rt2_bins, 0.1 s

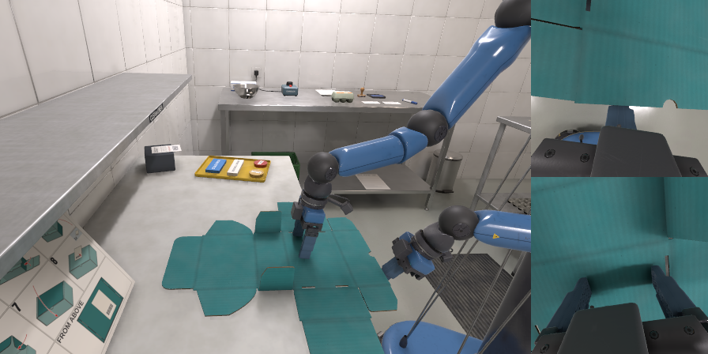R 629 -61 867, 15 0 -99, -2 -100 0, 85. L 441 43 834, 51 -20 -84, -12 -98 17, 0. Base. Camera 809 613 1387, -10 -90 -43, -99 10 3

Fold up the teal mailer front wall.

0 128 128 128 128 128 128 24 129 128 137 128 128 128 255 128 128 128
